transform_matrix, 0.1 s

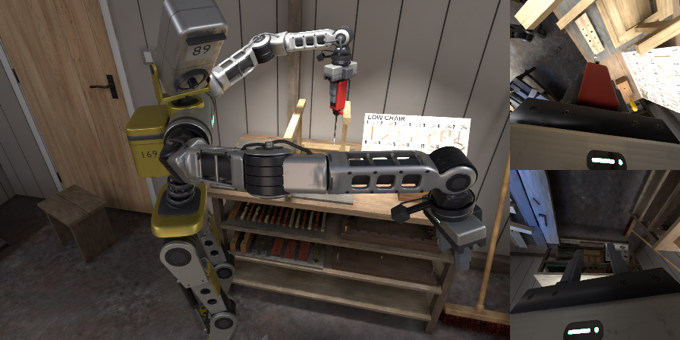R 582 -495 1123, 30 1 -95, -5 100 0, 44. L 556 214 1186, 1 -2 -100, 90 44 0, 42. Base. Camera 189 -927 1620, 4 85 -53, 100 -7 -4
right matrix: -0.953 -0.046 0.301 0.582 -0.044 0.999 0.014 -0.495 -0.301 0.000 -0.954 1.123; gripper: 0.044
left matrix: -0.441 0.897 0.013 0.556 0.897 0.441 -0.023 0.214 -0.027 0.001 -1.000 1.186; gripper: 0.042
base: 0.000 0.000 0.000

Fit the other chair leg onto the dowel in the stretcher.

right matrix: -0.952 -0.046 0.301 0.582 -0.044 0.999 0.014 -0.495 -0.301 0.000 -0.954 1.123
left matrix: -0.441 0.897 0.013 0.543 0.897 0.441 -0.023 0.209 -0.026 0.001 -1.000 1.238; gripper: 0.032
